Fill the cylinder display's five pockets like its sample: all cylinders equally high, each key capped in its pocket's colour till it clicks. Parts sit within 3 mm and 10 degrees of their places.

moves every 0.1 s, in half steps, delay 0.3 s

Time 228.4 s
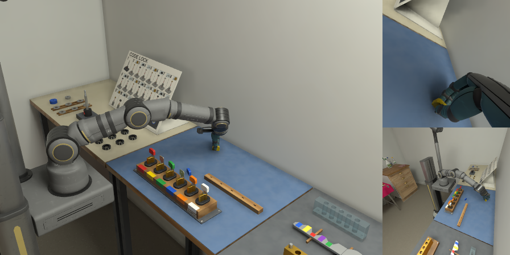C527 R529697588500600500506500600004t513531604i518548605m504548606e458636538

R438458441500528500500
R419458424500536502500
R408460414500540502500
R403462411500542502500
R403462411500542502500
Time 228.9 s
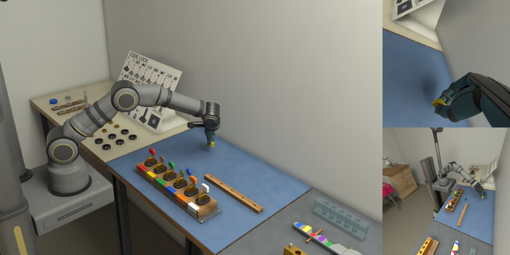C527 R519687578501600501522499598004t513531605i518548605m503548606e445613533

R404462413499542502500
R406464412499542502500
R406466412499542502500
R408468412500542502500
R416472422500538502500
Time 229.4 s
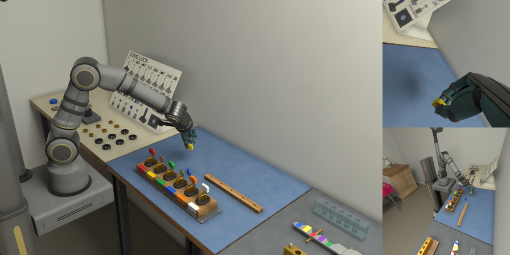C527 R499679559501600501550498586004t513531605i518548605m503548606e423596525

R430478435500532502500
R451484453499522502500
R467490469499514502500
R486494485
hold
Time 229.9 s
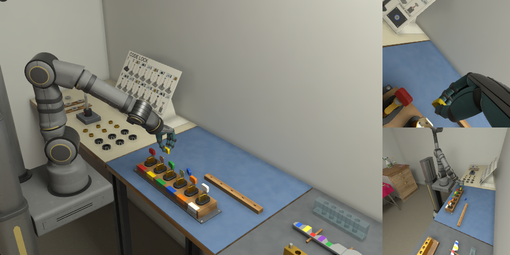C527 R479672541502600502575497566004t513531605i518548605m503548606e391591517

R502500500
hold
hold
hold
hold
R502502500
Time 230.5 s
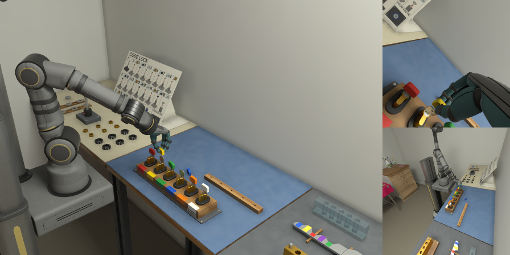C527 R477671539501600501576499564004t513531605i518548605m503548606e388591517

R502506500500498500500
R502510501500496502500
R504510501500494502500
R504510501
R502512501
R502512500
R502512500
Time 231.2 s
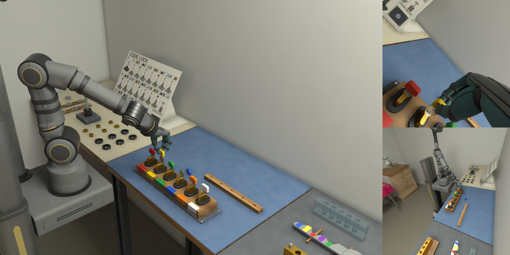C527 R477673539500600501575499567004t513531605i518548605m503548606e390591517

R502512500
R500512502
R500512500
R500510500
R502508500
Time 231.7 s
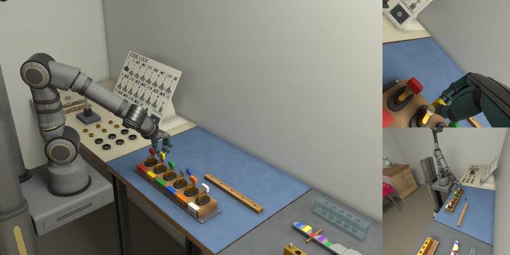C527 R477676539500600501575499567004t513531605i518548605m503548606e391591517

hold
R502502501
hold
hold
hold
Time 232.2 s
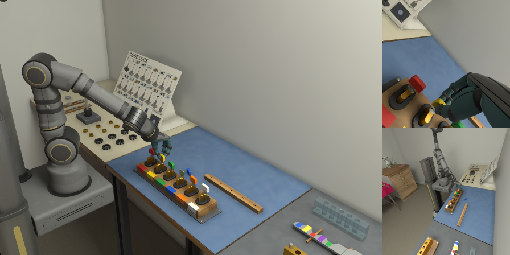C527 R477678539500600501575499567004t513531605i518548605m503548606e393591517

Rt502511496
hold
R500502502
hold
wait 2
Rt502515495i499491497m500495497
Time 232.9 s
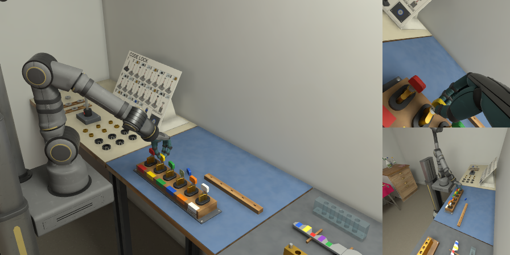C527 R477678539500600501575499567004t514531604i518548605m503547605e393591517

Rt503523490i499485494m500492496
R502502500t504528486i499481491m501490495
R502506500t503528486m501490495
R502510500
R502512501
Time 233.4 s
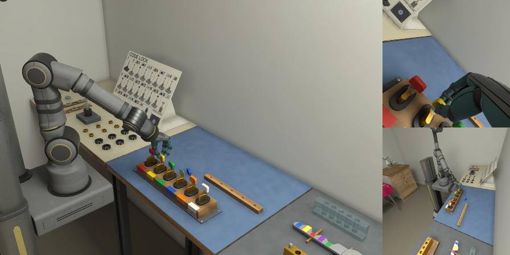C527 R477678539500600501575499567004t514531604i518548606m503547605e393591517

hold
R502508500500500500500
hold
hold
hold
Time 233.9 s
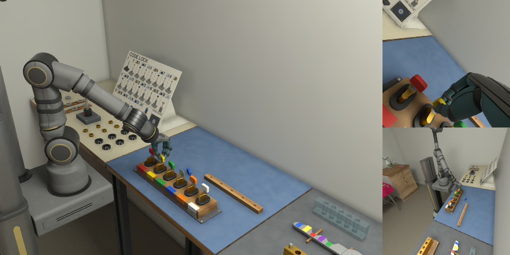C527 R477679539501600501575499567002t514532604i516547605m503546605e394591517

hold
R502504501t501520491i501486494m500494497
R502500501t500506498i500496499m500498499
Rt500499500i499501500m500501500
Rt500499500m500502500
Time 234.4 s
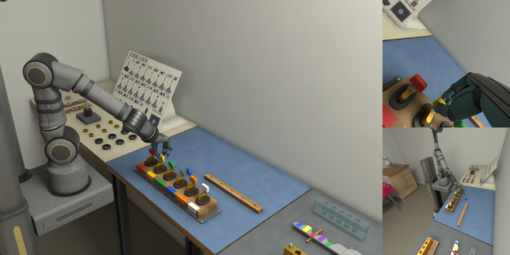C527 R477679539501600502575498567003t514531604i517547605m503546605e394591517

Rt500499500i499502500m500502500
R502498500t500499500i500502500m500503500
R502480500t500495500i500506500m500506500
R502458500t499494500i501505500
R507448502500502500500t499496500i502504500
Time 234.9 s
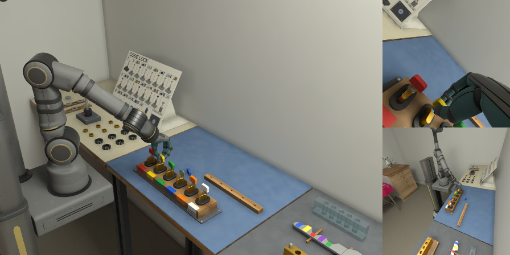C527 R477679539501600501575499567008t514529605i516550606m503548605e393591517

R516454504500506500500m500502501
R533474508500514500500t499500500i501500500
R547498513500520500500
R558522516500526500500
R565540519498530500500
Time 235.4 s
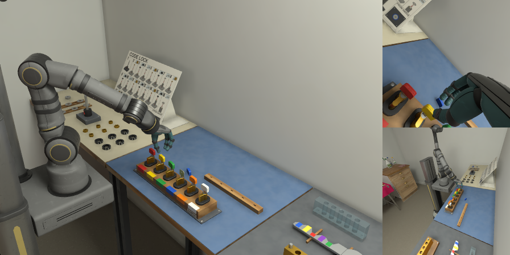C527 R479670539501600501576498565018t513524605i517555606m503554605e390591517

R569556520498530500500
R567566520500530500500
R560570518500526500500
R551568514500524500500
R535558510498518500500
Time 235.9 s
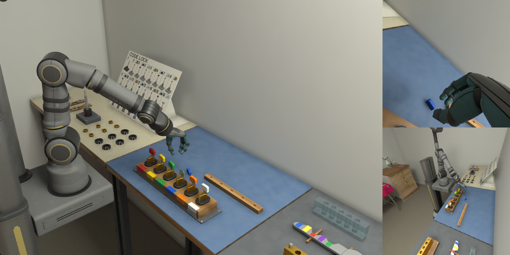C527 R493677543500600500588500547018t513524605i517554606m503555606e402591520

R524544506500512500500
R511524503
R504510501
hold
hold
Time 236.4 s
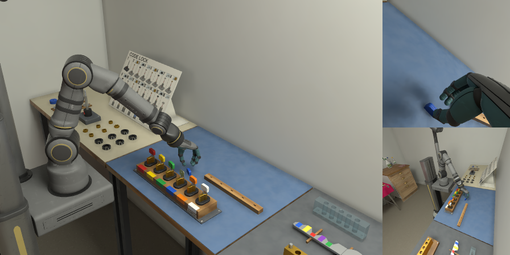C527 R502691546499600500594501533018t513524605i517554606m503555606e418594524

R500510500
R502518500500502500500
R502528500
R502528500
R500524500
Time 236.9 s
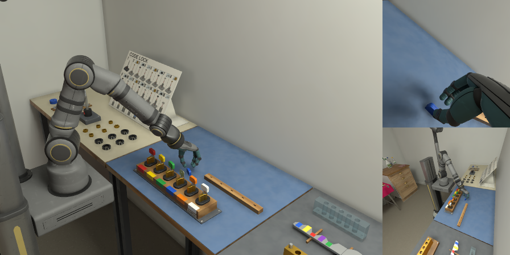C527 R502692546500600500594500533018t513524605i517554606m503555606e420594523

R500516500
R500510500
hold
hold
hold
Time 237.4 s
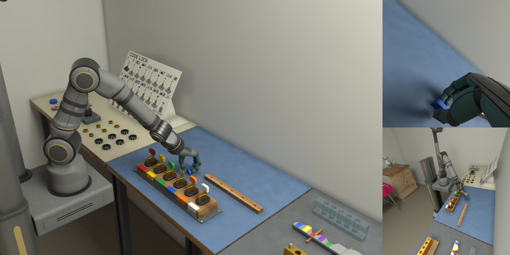C527 R502698546500600500595500532018t513524605i517554606m503555606e424596521

Rt500506500i500494500m500494500
hold
Rt500506500i500494500m500494500
Rt500505500i500493500m500494500
Rt500502500i500494500m500494500
Rt500503499i500497499m500498499
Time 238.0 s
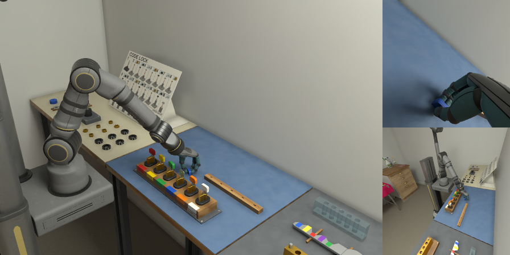C527 R502698545500600500595500532009t513528605i517550606m503550606e424596521

Rt500508497i500496497m501499498
Rt501513496i500495497m501498498
R500488500t501513495i500494497
R500468500t501512496i499493497m500496498
R499444494500496498500i499492497
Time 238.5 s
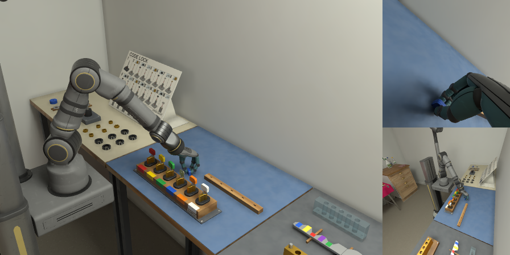C527 R502698546500600500595500532005t513529605i518547606m503547606e424596521

R497426478500492498500m500495497
R491416447500482500500
R482412412500468500500
R478420390500460500500
R478432388502458500500
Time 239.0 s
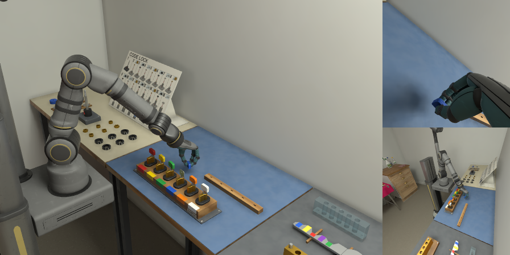C527 R501685542501600500593499537004t513530604i518547605m503547605e415593522

R482452405502464500500
R487476431500474500500
R494494458500484500500
hold
hold
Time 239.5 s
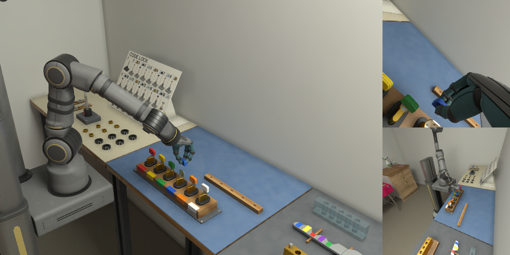C527 R497671519501600501579498562004t513530604i518547605m503547605e409592517

hold
hold
R500504502
R500508500500498502500
R502512500500496502500
R502512500500494502500
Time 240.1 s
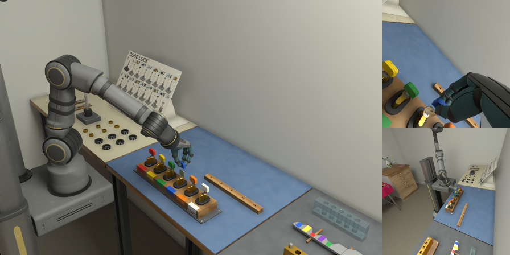C527 R496672517501600502577498564004t513530604i518547605m503547605e410592517

R502512501
R500512502
R500512500
R500510500
R502510500
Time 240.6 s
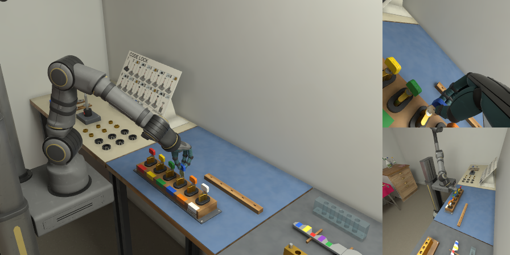C527 R496674517500600502575499566004t513530604i518547605m503547605e412592516

R502512501
R502512501
R500512500t502511496m500496499
hold
hold
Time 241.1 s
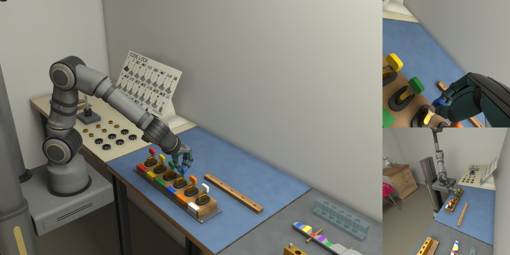C527 R496677517500600502575499566004t513530604i518547605m503547605e413592516

hold
hold
Rt502519493i499487495m501494497
R500504502t503527487i499481491m501490495
R500508502t503528486
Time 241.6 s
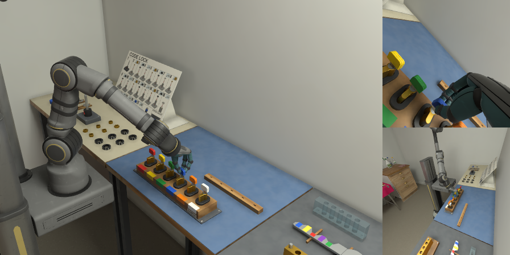C527 R496678517500600502575499566004t513530604i518547605m503547606e414593516

R502510501
R502510500i500480490
hold
hold
hold
